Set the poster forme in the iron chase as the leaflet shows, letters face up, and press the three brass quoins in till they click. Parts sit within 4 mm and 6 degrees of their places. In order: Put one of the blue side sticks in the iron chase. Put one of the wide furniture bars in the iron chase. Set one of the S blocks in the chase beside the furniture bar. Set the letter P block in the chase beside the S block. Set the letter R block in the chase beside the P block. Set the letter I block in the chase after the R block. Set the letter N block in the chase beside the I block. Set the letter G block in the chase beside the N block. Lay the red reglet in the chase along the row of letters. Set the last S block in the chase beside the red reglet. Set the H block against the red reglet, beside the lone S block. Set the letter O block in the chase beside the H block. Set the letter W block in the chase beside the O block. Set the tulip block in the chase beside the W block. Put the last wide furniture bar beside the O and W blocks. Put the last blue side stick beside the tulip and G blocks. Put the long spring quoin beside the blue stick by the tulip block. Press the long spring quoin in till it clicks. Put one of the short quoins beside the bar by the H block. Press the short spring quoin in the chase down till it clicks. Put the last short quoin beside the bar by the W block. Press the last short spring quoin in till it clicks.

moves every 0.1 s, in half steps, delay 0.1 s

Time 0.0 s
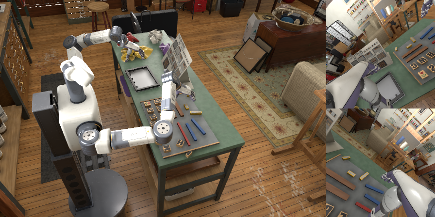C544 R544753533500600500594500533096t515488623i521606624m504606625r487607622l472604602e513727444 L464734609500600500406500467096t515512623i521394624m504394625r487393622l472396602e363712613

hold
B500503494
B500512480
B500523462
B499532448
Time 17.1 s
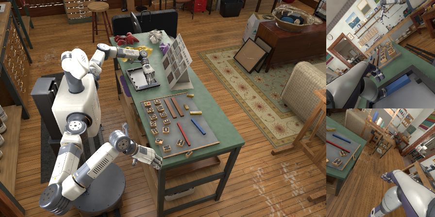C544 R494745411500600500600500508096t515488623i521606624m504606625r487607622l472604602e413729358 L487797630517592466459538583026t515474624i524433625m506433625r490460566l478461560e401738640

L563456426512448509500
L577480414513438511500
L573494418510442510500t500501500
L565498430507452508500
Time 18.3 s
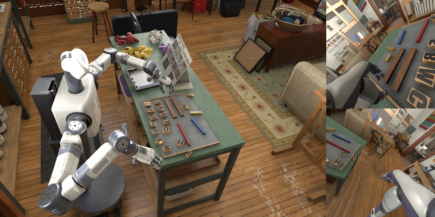C544 R494745411500600500600500508096t515488623i521606624m504606625r487607622l472604602e413728358 L525791589511599498401511510035t515478624i524429626m506428625r490460566l478461560e424750635

L587500410501432518500
L575510422499442514500
L557520439500456512500
L531528466500474507500
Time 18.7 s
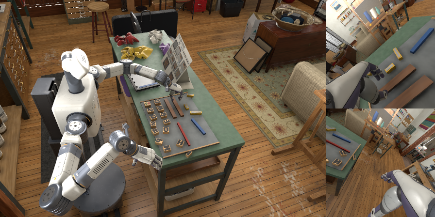C544 R495745411500600500600500508096t515488623i521606624m504606625r487607622l472604602e413728358 L540793574501600500404501470035t515478624i524429626m506428625r490460566l478461560e450759618

L509530488
L498522501
hold
hold
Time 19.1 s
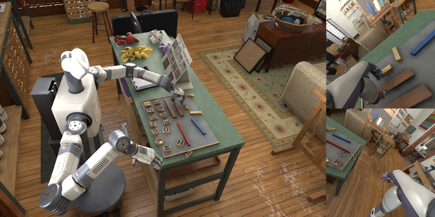C544 R494745411500600500600500508096t515488623i521606624m504606625r487607622l472604602e413728358 L541797572500600500406500466035t515478624i524429626m506428625r490460566l478461560e452761615

hold
L499490498503500494500
L494480497506500487500t500498500i499501500
L486482496514500473500t500499500m500501500
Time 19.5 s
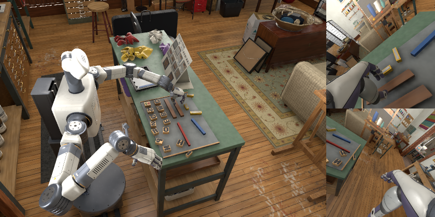C544 R494745411500600500600500508096t515488623i521606624m504606625r487607622l472604602e412728358 L541795572504600502406505466034t515478624i524429626m506428625r490460566l478461560e451761616

L481492495522500457500
L476502491524500449500
L476504491524500449500e464524514
L479506491522500455500e473522509
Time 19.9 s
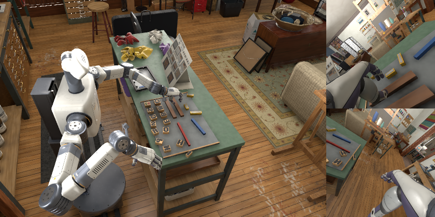C544 R494745411500600500600500508096t515488623i521606624m504606625r487607622l472604602e412728358 L538794571535592517413538469033t515477624i523430626m506429625r490460566l478461560e445765619

L483506494519500461500
L488512495513500474500
L494514497506500487500
L499512498501500495500
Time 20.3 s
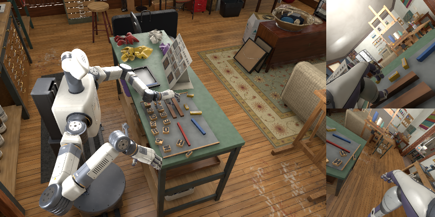C544 R494745411500600500600500508096t515488623i521606624m504606625r487607622l472604602e413729358 L536795571552582525422557474033t515477624i523430626m506429625r490460566l478461560e441769620

hold
hold
hold
L505496501495500512500t500501500i501499500m500499500
